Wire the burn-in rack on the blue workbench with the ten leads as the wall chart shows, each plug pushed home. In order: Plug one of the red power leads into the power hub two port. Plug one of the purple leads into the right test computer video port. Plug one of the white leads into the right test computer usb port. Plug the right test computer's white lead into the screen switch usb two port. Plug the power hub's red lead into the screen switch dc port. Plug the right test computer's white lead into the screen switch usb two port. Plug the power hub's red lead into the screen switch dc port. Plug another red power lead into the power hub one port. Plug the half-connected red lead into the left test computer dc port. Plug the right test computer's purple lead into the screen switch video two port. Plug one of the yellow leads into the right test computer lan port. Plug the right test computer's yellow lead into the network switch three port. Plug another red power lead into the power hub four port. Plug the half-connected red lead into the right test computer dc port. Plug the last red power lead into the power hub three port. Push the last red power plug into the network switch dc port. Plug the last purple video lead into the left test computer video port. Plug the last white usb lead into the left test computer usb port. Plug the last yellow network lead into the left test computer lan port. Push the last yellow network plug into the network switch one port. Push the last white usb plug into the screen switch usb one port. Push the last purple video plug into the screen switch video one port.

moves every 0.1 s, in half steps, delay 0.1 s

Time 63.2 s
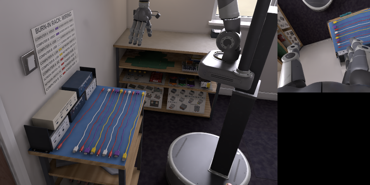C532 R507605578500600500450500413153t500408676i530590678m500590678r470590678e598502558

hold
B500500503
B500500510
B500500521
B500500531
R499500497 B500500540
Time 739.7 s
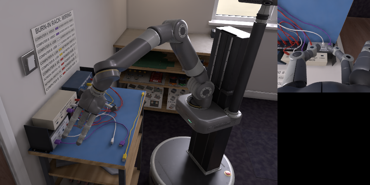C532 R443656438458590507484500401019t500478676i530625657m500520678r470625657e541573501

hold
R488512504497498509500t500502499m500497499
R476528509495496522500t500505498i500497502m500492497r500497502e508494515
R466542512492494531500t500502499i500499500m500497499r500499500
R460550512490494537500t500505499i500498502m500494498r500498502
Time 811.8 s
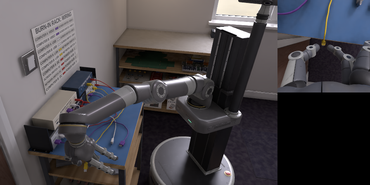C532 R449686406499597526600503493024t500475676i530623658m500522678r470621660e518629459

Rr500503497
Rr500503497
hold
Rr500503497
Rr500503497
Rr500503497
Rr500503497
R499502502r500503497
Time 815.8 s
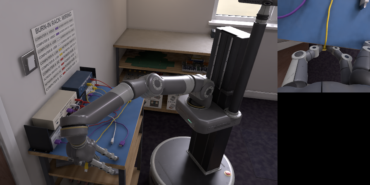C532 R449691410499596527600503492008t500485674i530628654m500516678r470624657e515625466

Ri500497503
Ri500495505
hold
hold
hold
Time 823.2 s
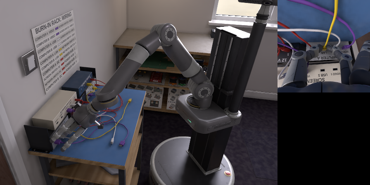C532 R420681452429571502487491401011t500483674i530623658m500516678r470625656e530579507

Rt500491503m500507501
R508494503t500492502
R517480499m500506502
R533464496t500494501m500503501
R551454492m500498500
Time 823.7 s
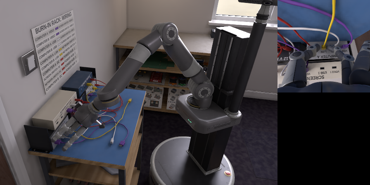C532 R423678452430571503487491401026t500474677i530623659m500523679r470625656e535576508

R564446490502500494500t500502499
R566438490504502480500t500505499e544472519
R558438490504502468500m500498500e522486522
R546442490505502460500
R533454490504502461500
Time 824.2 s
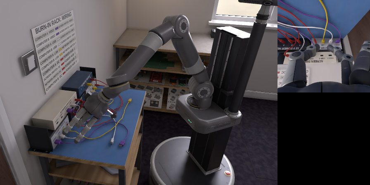C532 R440662449441581505485495401021t500476676i530623659m500521678r470625656e544570512

R523468493502502469500
R514480496500502481500
R505490497501502492500t500501500
hold
hold
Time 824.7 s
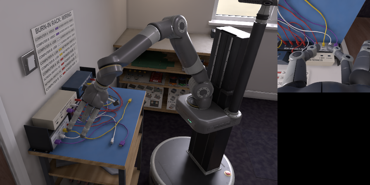C532 R445656448458590507484500401020t500477676i530623659m500520678r470625656e542571512

hold
Rt500497501m500504501
Rt500480506m500520505
Rt500460507m500545506
Rt500443501m500559500
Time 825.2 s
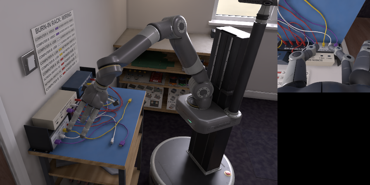C532 R445656448458590507484500401057t500461682i530623659m500541684r470625656e542571512

Rt500448495m500550494
Rt500466493
Rt500481494
hold
hold
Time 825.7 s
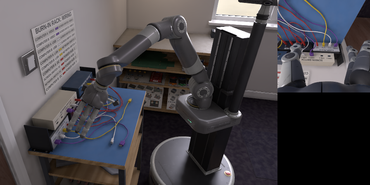C532 R445656448458590507484500401153t500410677i530623659m500590678r470625656e542571512

R506500513499506497500t500506499i500502498m500492500
R513502525497514495500t500511500m500488500
R518502535497520495500t500511499m500489499
R522502543497524495500t500509499m500490499
R527502553496528492500t500507500m500489500
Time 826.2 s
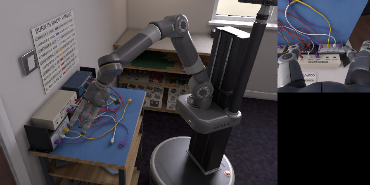C532 R449656455462592511470499405132t500421676i530622659m500576678r470625656e545569513

R531504559494532492500t500506500m500488500
R531502559494532492500t500507500m500488500
R531502559494532492500t500507499m500488500
R530504561494534492500t500508499m500488500
R530506561494534492500t500508500m500488500
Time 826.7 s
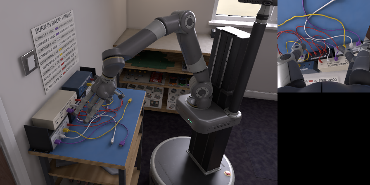C532 R459658473474595515439496421100t500432676i530622659m500555678r470625656e554565517

R531506559492532493500t500508500m500488498
R530506561492532493500t500509500m500488493
R530508563492532493500t500510500m500488487
R530510561491532495500t500510500m500487485
R531510559493532496500t500510500m500489489
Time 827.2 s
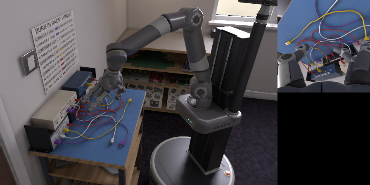C532 R466660489483597514419494441070t500443676i530622659m500536665r470625656e563561520

R531510559493532496500t500509498m500490495
R530514561491532497500t500512491m500491499
R530514561491532497500t500512487m500488500
R531514559491532497500t500512485m500495500
R531516559492532499500t500511489m500494499
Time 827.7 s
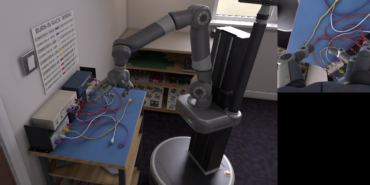C532 R475663505489599510405492469037t500462664i530622659m500521661r470625656e572559520

R530516561492532499500t500508494m500496500
R531516559492532499500t500506498
R531518559491532501500t500505500m500498500
R531518559491530501500t500506501
R530518556491528501500t500506501
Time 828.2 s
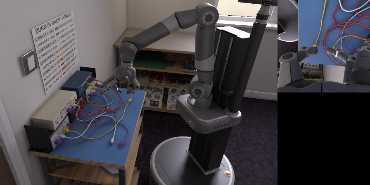C532 R484668521490599504400490500023t500472658i530622659m500518660r470625656e580558519

R525522551493526502500t500506500
R518530533496518501500t500505500
R508536515t500502500
R501532504500502500500t500502499i500502498m500495498r500498502
R502524501t500503500m500500499r500500501
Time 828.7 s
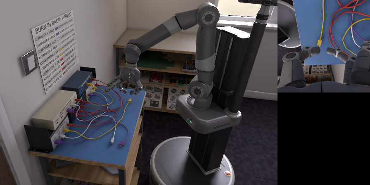C532 R488676529490599501402490514016t500478658i530622659m500517660r470625657e580558520

R502512501t500503498m500496498r500498502
R500504500t500502500i500504496m500502501r500501500
hold
hold
Ri500505496
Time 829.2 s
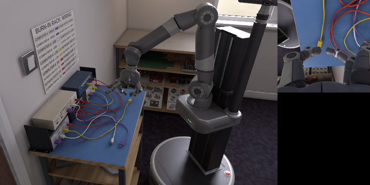C532 R488678529490599502402489514013t500480658i530621660m500517660r470624658e580558521

hold
Ri500503497
hold
R501502496
R499512483
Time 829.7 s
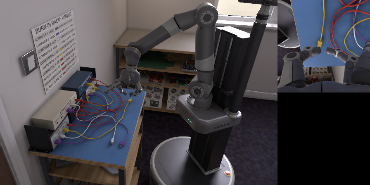C532 R488678529490599502402489514014t500480658i530625657m500517660r470624658e580558521

R498526468
R497534459
R497536459
R498536474
R501532492
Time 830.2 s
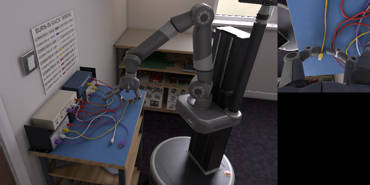C532 R487687520490599502402490514014t500480658i530625656m500517660r470624658e573559522

R501520498
hold
hold
Rt500499502
hold
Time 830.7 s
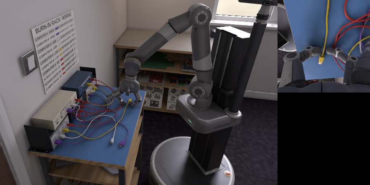C532 R488689520490599502402490514013t500481656i530625656m500517660r470624658e572559523

Rt500499503m500498500
Rt500503502m500495500
hold
Rt500503501m500495500
Rt500503501m500495500
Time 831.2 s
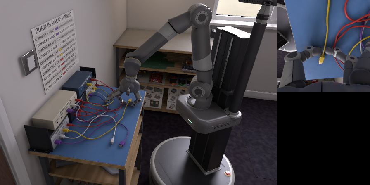C532 R488689519490600502402490514006t500483657i530625656m500512660r470624658e572559523

Rt500503501m500495500
Rt500498501m500495500
Rm500495500
Rm500495500
Rt500501501i500499501m500498499r500501499
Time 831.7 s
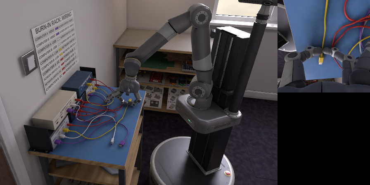C532 R487689519490599502402490514000t500483656i530625656m500506660r470624658e572559523

Rt500503500i500495504m500496497r500499501
Rt500505499i500493506m500493495r500494505
Rt500505499i500493506r500491507
Ri500492506r500491507
Ri500492506r500492506
Ri500492506r500492505
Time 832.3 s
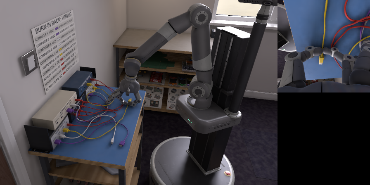C532 R488689519490599502402490514000t500485656i530616664m500505660r470614666e572559523

Ri500492505r500492505
Ri500492505r500493505
Ri500492505r500492504
Ri500492505r500496502
R500494500i500492505r500499500
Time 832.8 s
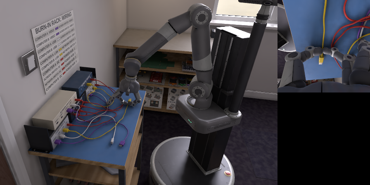C532 R487689519489599502402489515000t500485656i530609669m500505660r470603672e572559522

R502472501i500492505r500495502
R502448501t500504499i500492505
R500430500i500494503r500495502
R497424495500494500500m500492495r500495502
R494426481500480500500
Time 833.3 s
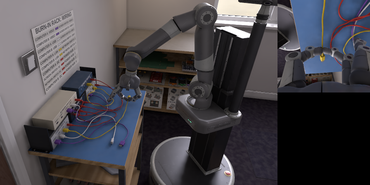C532 R487675519489599501401489513000t500485657i530598675m500506660r470597675e582558519

R488434466501468498500i500498501
R483446454501456498500i500497501
R481456449500450500500
R482462448500448500500
R482466448498448499500
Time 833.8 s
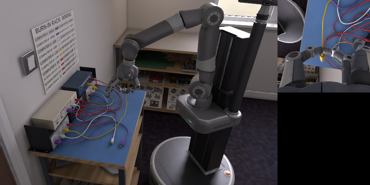C532 R483660507489599497405489471000t500485657i530595676m500506660r470595676e583558517

R482470448498446499500t500505498
R482474448500446500500
R482478448500448500500
R480484447498450499500
R480490447498448499500
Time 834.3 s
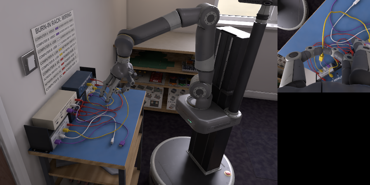C532 R479653493492599493428489432000t500485657i530595676m500506660r470595676e576559518

R481494449499448502500e461506515
R482496448499448502500e459508516
R482498448497448501500
R480502445498448499500
R480500447500448500500
